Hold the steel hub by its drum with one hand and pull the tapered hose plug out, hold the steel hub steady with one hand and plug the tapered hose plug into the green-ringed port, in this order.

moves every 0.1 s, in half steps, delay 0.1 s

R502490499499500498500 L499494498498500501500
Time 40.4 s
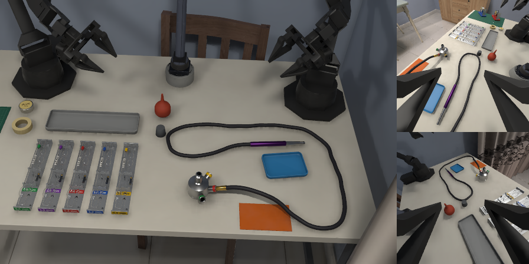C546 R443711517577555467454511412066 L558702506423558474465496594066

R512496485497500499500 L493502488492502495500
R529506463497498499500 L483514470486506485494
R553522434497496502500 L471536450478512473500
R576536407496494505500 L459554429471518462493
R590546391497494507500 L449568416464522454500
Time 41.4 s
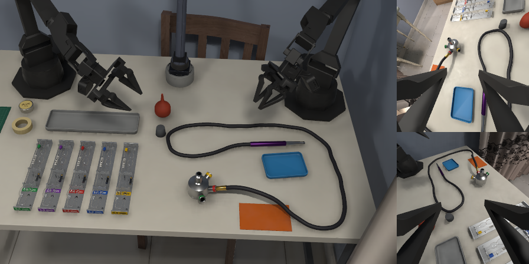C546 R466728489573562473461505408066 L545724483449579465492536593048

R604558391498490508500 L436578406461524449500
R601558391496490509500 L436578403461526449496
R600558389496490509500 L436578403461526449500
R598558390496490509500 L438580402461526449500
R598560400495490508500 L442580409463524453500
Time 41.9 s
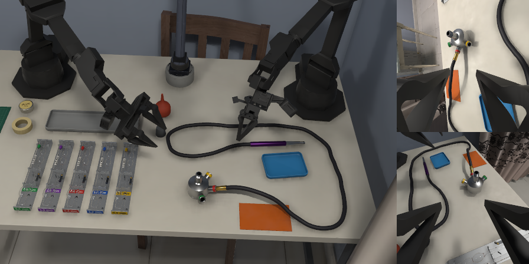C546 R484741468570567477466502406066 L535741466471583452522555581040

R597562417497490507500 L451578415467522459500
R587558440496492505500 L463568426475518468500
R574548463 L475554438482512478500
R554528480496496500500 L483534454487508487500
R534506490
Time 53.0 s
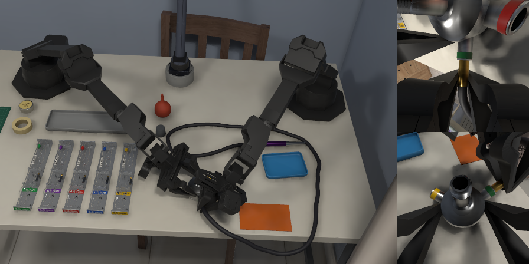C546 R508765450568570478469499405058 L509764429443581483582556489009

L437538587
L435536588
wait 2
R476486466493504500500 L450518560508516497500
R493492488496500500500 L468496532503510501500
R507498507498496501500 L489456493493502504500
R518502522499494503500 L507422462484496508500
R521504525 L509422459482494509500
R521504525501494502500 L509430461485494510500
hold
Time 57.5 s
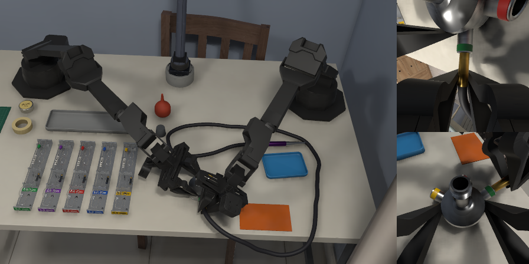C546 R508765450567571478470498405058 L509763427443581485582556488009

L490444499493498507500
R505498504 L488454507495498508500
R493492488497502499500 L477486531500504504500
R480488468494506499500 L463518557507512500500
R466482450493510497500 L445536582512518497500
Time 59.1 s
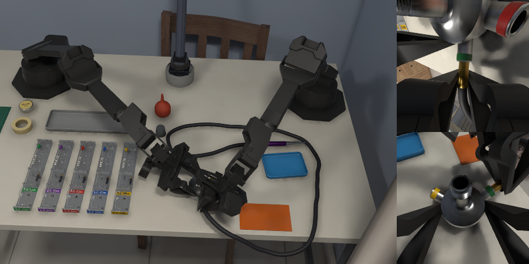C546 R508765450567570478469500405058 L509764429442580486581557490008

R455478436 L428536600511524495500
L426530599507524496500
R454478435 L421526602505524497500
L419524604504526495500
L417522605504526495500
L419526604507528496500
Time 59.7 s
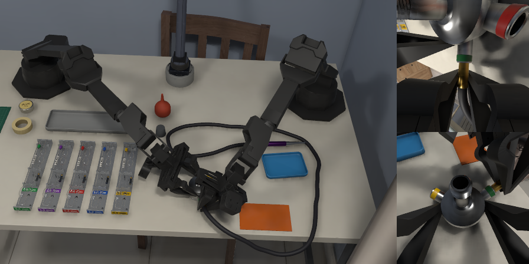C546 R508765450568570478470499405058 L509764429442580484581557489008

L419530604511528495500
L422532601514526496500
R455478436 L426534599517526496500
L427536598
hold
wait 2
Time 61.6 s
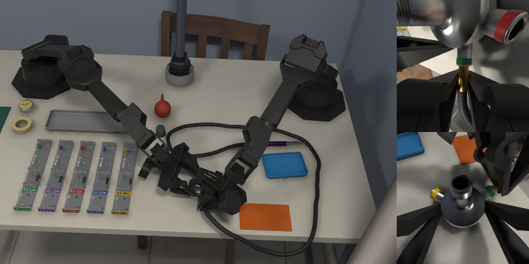C546 R508765450567570477470498405058 L509765430442580485581557488012

L494470494
hold
R507450493493500493510 L495466496
L504450500
R506446494 L514432503
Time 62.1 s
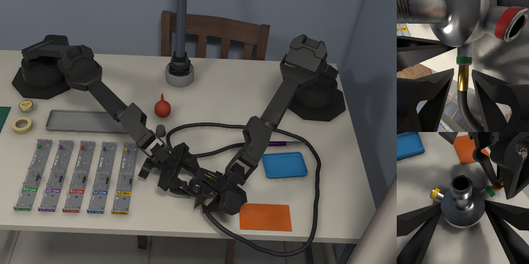C546 R508765450567570477471498404066 L509765430441580485581557488027

R497424495492502491500 L525414506
R483402496 L533394503492500505504
R468380501491502489500 L537380503
R457354503 L540372503490500506510
R447332510 L539354501487500506500
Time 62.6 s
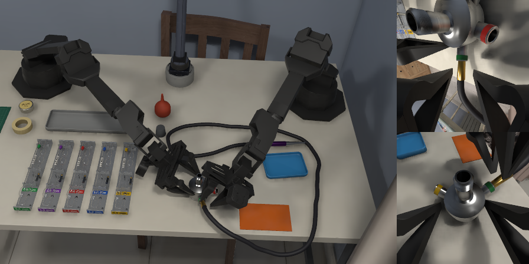C546 R504762451567571478471498404066 L514757432442580486581557489040

R441320516492502491500 L540338500487500506506
R444322516 L536344501
R452340514 L529362501
R465374508 L518390498
hold
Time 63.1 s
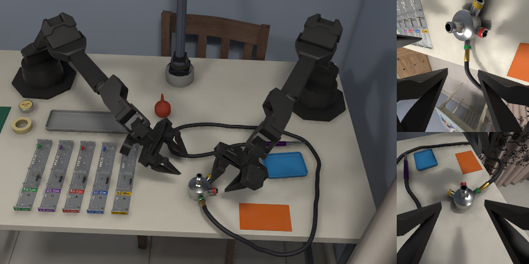C546 R495743454568570477470498405066 L520740433442580486581557488046

R489424502492500495500
hold
L501438494
hold
hold
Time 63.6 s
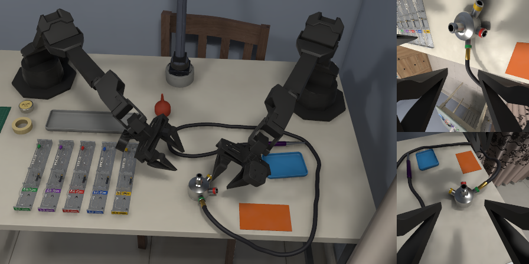C546 R494742455567571478470498404066 L521739433442580486581557488046

hold
hold
hold
hold
hold
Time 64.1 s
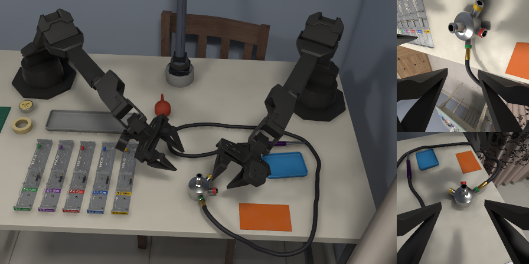C546 R494742455567571478470498404066 L521739433442580486581557488046

hold
hold
hold
hold
hold
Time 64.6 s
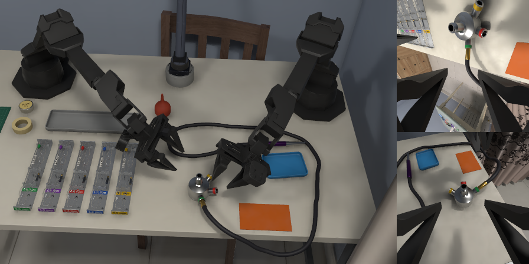C546 R494742455567571478470498404066 L521739433442580486581557488046

done
